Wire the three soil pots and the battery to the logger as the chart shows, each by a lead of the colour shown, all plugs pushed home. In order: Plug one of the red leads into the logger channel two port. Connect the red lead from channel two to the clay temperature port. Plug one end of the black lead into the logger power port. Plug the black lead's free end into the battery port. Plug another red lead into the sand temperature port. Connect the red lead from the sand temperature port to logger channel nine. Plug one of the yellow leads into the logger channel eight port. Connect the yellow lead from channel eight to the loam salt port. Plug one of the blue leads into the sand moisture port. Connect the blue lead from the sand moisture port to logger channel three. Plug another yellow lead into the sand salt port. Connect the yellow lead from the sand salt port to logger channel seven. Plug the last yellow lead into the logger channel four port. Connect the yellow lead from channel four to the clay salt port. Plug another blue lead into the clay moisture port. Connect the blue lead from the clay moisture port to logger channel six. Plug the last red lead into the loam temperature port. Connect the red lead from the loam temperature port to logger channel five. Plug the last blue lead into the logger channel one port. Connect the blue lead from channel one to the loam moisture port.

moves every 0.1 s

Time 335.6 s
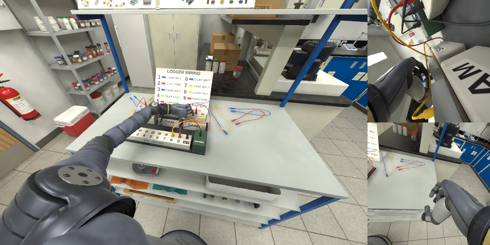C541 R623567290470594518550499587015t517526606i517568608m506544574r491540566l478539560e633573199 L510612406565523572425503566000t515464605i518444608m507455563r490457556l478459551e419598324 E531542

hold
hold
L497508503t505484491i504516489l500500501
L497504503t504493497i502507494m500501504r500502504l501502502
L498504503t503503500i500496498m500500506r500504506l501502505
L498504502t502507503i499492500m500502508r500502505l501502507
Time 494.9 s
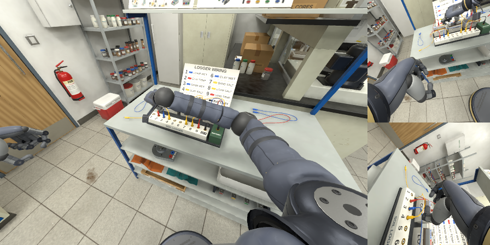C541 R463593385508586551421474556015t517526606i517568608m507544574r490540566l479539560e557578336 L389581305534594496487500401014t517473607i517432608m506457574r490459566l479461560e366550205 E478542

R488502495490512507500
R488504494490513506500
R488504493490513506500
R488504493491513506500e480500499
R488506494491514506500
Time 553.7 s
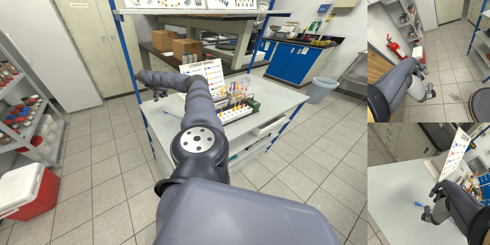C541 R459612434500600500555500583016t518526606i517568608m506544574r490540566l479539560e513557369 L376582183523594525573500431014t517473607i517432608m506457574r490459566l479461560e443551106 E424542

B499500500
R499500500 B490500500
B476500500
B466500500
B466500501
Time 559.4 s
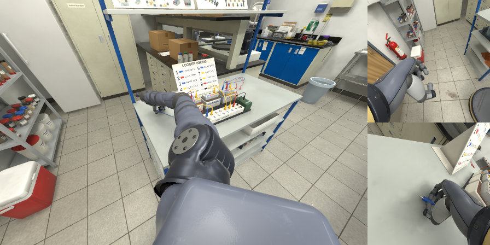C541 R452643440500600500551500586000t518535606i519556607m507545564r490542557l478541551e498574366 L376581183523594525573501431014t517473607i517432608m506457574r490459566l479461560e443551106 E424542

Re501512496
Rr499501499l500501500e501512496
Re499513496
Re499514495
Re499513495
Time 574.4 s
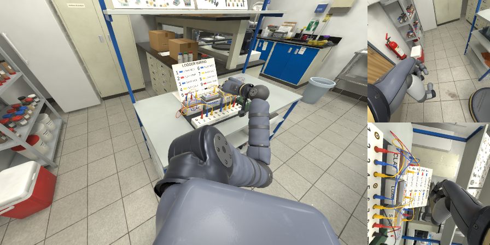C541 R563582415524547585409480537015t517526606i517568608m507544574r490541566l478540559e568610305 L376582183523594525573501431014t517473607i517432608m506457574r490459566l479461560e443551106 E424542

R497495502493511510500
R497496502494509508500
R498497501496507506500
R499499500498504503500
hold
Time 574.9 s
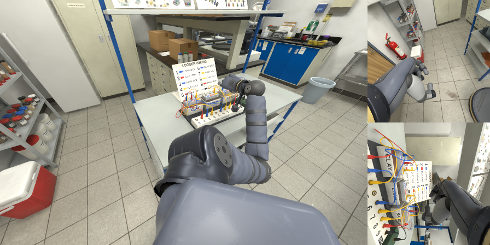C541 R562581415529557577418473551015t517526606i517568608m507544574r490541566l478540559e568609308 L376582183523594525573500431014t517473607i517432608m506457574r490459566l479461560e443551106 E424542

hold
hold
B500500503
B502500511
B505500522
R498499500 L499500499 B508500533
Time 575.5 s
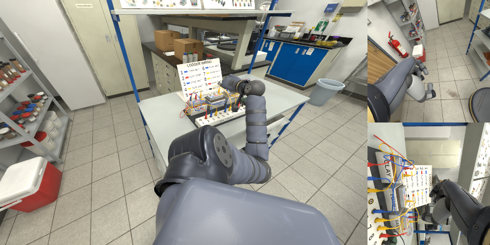C541 R562581415529557577418473550015t517526606i517568608m507544574r490541566l478540559e569609307 L376582183523594525573500431014t517473607i517432608m506457574r490459566l479461560e441551106 E424542

R497499501 B510500544
L499501499 B512501553
R499500500 L500500499 B513501561
L501500499 B515501567
B516501571
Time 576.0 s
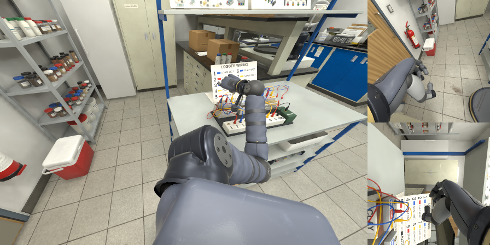C541 R561581415529557577418473550015t517526606i517568608m507544574r490541566l478540559e571609306 L376582183523594525573501431014t517473607i517432608m506457574r490459566l479461560e440551107 E424542

B517501575
R499499500 L499500499 B517501576
L500500499 B517501576
B516501574
B515501570
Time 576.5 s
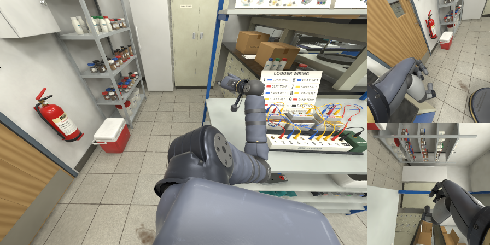C541 R561581415529557577418474551015t517526606i517568608m507544574r490541566l478540559e571609306 L376582183523594525573500431014t517473607i517432608m506457574r490459566l479461560e441551107 E424542

B514501564
B513501557
B511501548
R501500499 L500500501 B509501538
R502501499 B506501528
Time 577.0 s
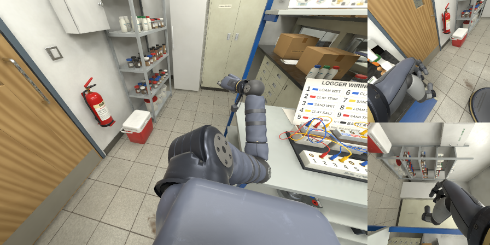C541 R561581415529557577418474551015t517526606i517568608m507544574r490541566l478540559e569609307 L376582183523594525573501431014t517473607i517432608m506457574r490459566l479461560e442551106 E424542

R502501500 B504500517
R503500500 L501499501
B498500500
B493500499
B489500500
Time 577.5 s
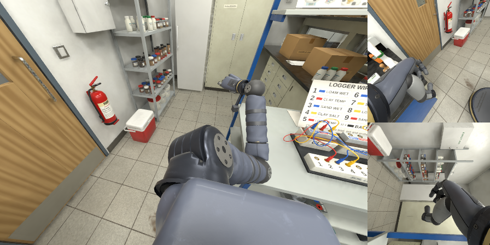C541 R562581415529557577418474551015t517526606i517568608m507544574r490541566l478540559e568608308 L376582183524594525573500431014t517473607i517432608m506457574r490459566l479461560e443551106 E424542

B485500500
B481500500
B477500500
B473500500
B470500500
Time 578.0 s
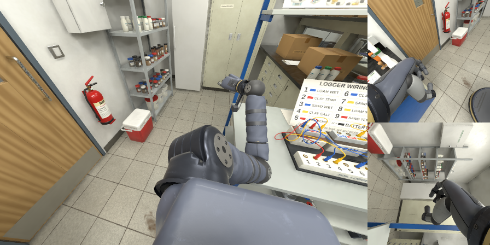C541 R562581415529557577418474551015t517526606i517568608m507544574r490541566l478540559e568608308 L376582183524594525573500431014t517473607i517432608m506457574r490459566l479461560e443551106 E424542

B466500500
B462500500
B458500500
B455500500
B452500499
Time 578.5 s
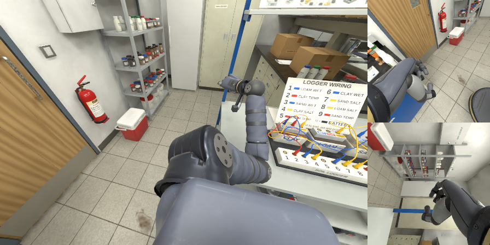C541 R562581415529557577418474551015t517526606i517568608m507544574r490541566l478540559e568608308 L376582183523594525573500431014t517473607i517432608m506457574r490459566l479461560e443551106 E424542

B449500499
L500500500 B446500499
B443500499
B440500499
B438500498
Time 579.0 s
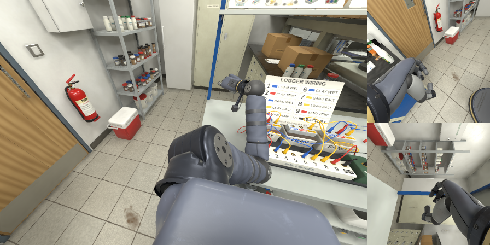C541 R562581415529557577418474550015t517526606i517568608m507544574r490541566l478540559e565608309 L376582183523594525573500431014t517473607i517432608m506457574r490459566l479461560e440551106 E424542

B436500498
B434500499
B432500499
B431500498
B429501498
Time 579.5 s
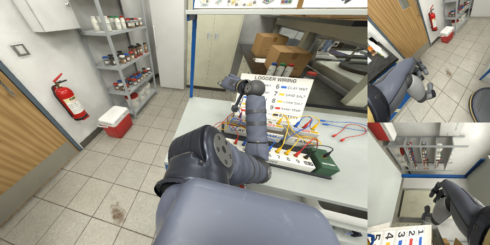C541 R562581415529557577418474550015t517526606i517568608m507544574r490541566l478540559e564609309 L376582183523594525573500431014t517473607i517432608m506457574r490459566l479461560e439551107 E424542

B428501499
B427500501
B427500501
B427500499
B426500498
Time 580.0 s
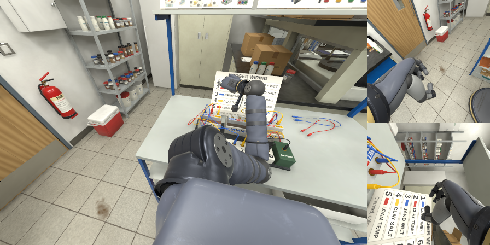C541 R562581415529557577418474550015t517526606i517568608m507544574r490541566l478540559e568609308 L376582183523594525573501431014t517473607i517432608m506457574r490459566l479461560e443551106 E424542

B426500498
B427500498
B427500499
B428500499
B429500498
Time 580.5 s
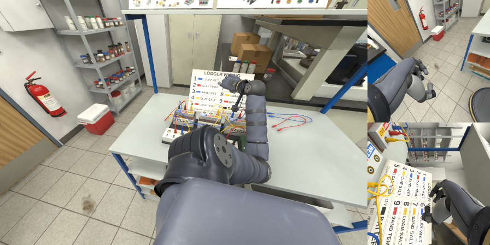C541 R562581415529557577418474550015t517526606i517568608m507544574r490541566l478540559e568609308 L376582183523594525573501431014t517473607i517432608m506457574r490459566l479461560e443551106 E424542

B430500498
B432500499
B434500499
B435500499
B437500499
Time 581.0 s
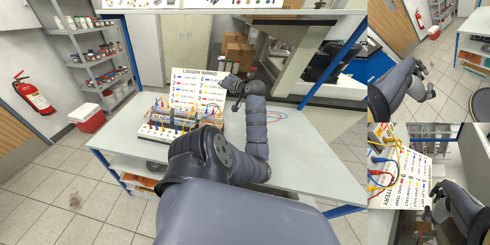C541 R562581415529557577418474550015t517526606i517568608m507544574r490541566l478540559e564609309 L376582183523594525573500431014t517473607i517432608m506457574r490459566l479461560e439551107 E424542

B440500499
B443500498
B445500499
B448500499
B451500499
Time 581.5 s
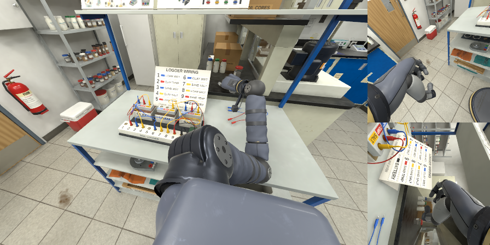C541 R562581415529557577418473550015t517526606i517568608m507544574r490541566l478540559e565609309 L376582183523594525573501431014t517473607i517432608m506457574r490459566l479461560e440551106 E424542

B454500499
B458500499
B462500499
B465500499
B468500499
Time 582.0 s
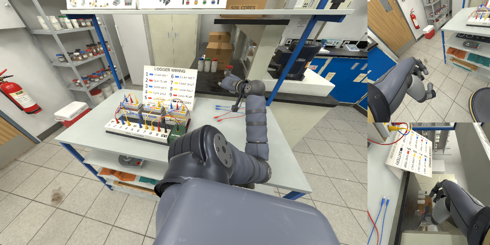C541 R562581415529557577418473550015t517526606i517568608m507544574r490541566l478540559e566609308 L376582183523594525573501431014t517473607i517432608m506457574r490459566l479461560e441551106 E424542

B472500500
B476500500
B480500500
B485500500
B489500500
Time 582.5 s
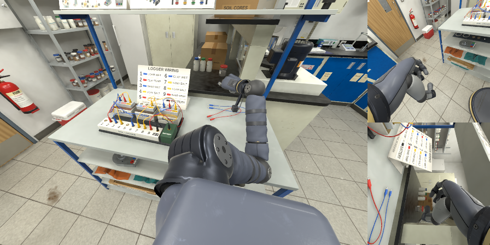C541 R562581415529557577418473550015t517526606i517568608m507544574r490541566l478540559e567609308 L376582183523594525573501431014t517473607i517432608m506457574r490459566l479461560e442551106 E424542

B493500499
B496500499
hold
hold
R499502501497502503500
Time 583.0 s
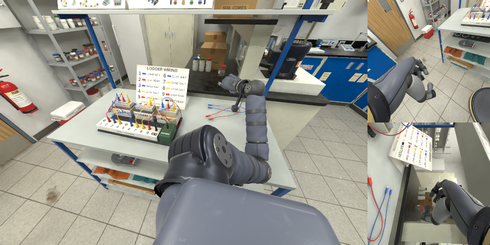C541 R562581415529557577418473551015t517526606i517568608m507544574r490541566l478540559e568609308 L376582183523594525573500431014t517473607i517432608m506457574r490459566l479461560e443551106 E424542

R499504502494504506500
R499506504491506509500
R499508505489508511500
R499508505489509511500
R499508505489509510500
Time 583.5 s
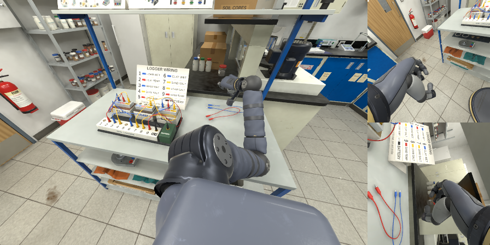C541 R561585417526575560432470567015t517526606i517568608m507544574r490541566l478540559e568606313 L376582183523594525573500431014t517473607i517432608m506457574r490459566l479461560e443551106 E424542

R499507505489510510500
R499507504489510511500
R499507504490511510500
R499507504490511509500
R499507504490512509500
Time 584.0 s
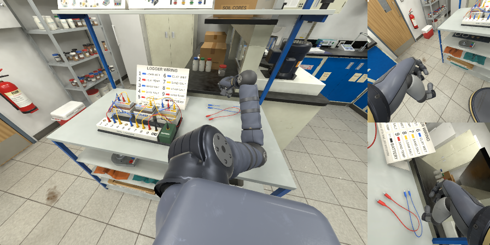C541 R560590418521589540450474583015t517526606i517568608m507544574r490541566l478540559e567603320 L376582183523594525573500431014t517473607i517432608m506457574r490459566l479461560e443551106 E424542

R499506504491513509500
R499507503491513509500
R499507503491513509500
R500508504492514508500
R500508504492514507500
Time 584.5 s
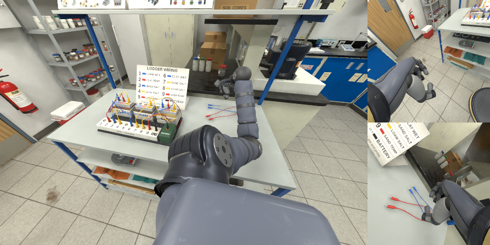C541 R559595420512598518480485597015t517526606i517568608m507544574r490541566l478540559e565601326 L376582183523594525573500431014t517473607i517432608m506457574r490459566l479461560e443551106 E424542

R499510504492514507500
R499511504493515507500
R499516504493515506500
R498520505494515505500
R498524506496513504500
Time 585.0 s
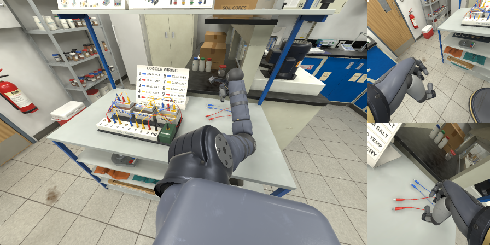C541 R558604422502600503510497599015t517526606i517568608m507544574r490541566l478540559e562601331 L376582183523594525573500431014t517473607i517432608m506457574r490459566l479461560e443551106 E424542

R498526506497509503500
R498521504498506502500
R499513502499503501500
R500506500
hold
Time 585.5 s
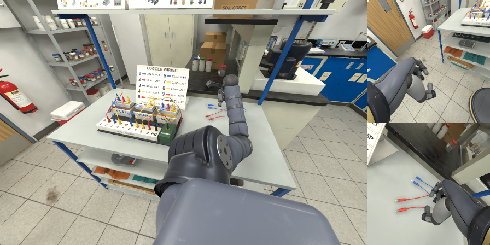C541 R558612423500600500517500598015t517526606i517568608m507544574r490541566l478540559e559604330 L376582183523594525573500431014t517473607i517432608m506457574r490459566l479461560e443551106 E424542

R499499500500500500500
hold
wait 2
R501500500
R500500500
R499502501500496500500
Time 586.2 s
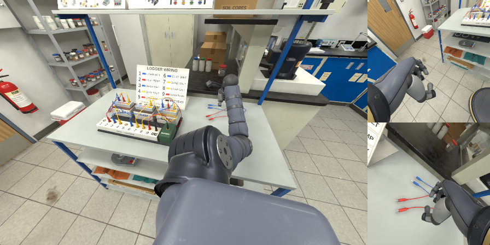C541 R557612423500600500517500599015t517526606i517568608m507544574r490541566l478540559e559604331 L376582183523594525573500431014t517473607i517432608m506457574r490459566l479461560e443551106 E424542

R497504502500491500500
R496506502500487500500
R495507502500485500500
R495507502500484500500
R495507502500483500500
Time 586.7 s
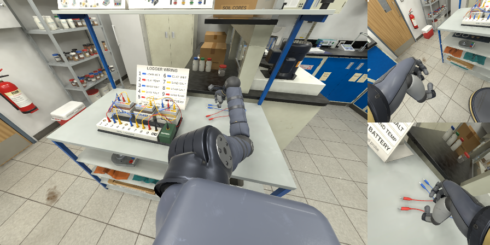C541 R555615424500600500489500599015t517526606i517568608m507544574r490541566l478540559e560603330 L376582183523594525573500431014t517473607i517432608m506457574r490459566l479461560e443551106 E424542

R495507502501483500500
R496507502501484500500
R496507502500484501500
R496507502500483501500
R496507501500483500500
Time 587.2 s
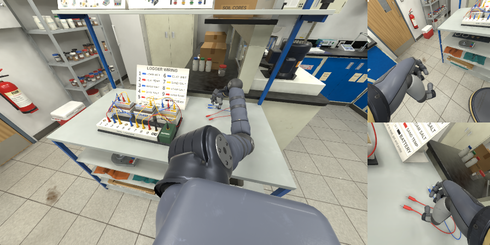C541 R552620425500600500458500591015t517526606i517568608m507544574r490541566l478540559e560601332 L376582183523594525573500431014t517473607i517432608m506457574r490459566l479461560e443551106 E424542

R496506501500484500500
R497506501500484500500
R497507501500484500500
R497507502500484500500
R496508502500483500500
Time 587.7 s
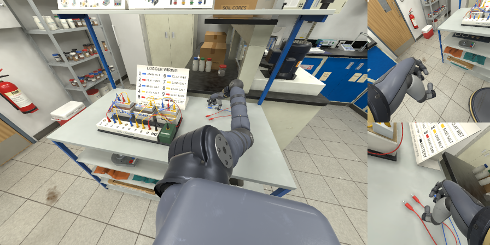C541 R550623426500600500432500573015t517526606i517568608m507544574r490541566l478540559e560598336 L376582183523594525573500431014t517473607i517432608m506457574r490459566l479461560e443551106 E424542

R496510502500483500500
R495512502500484500500
R493518503500484500500
R491523504500485500500
R491524504500489500500
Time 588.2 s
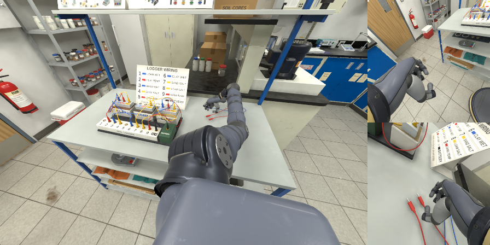C541 R546633428500600500413500549015t517526606i517568608m507544574r490541566l478540559e556594342 L376582183523594525573500431014t517473607i517432608m506457574r490459566l479461560e443551106 E424542

R492522504500493500500
R495519502
R499516500
R500513500
R500509500
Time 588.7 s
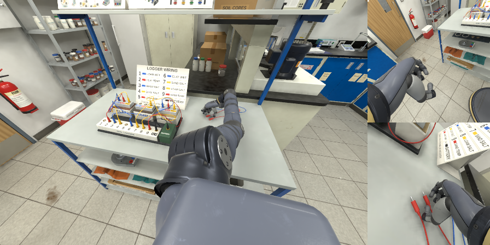C541 R545643429500600500411500546015t517526606i517568608m507544574r490541566l478540559e552595344 L376582183523594525573501431014t517473607i517432608m506457574r490459566l479461560e443551106 E424542

R500506500
R500505500t500504500i500496500
R500503500500507500500t500505500i500495500
R501502499500514500500
R502502499500517500500i500496501
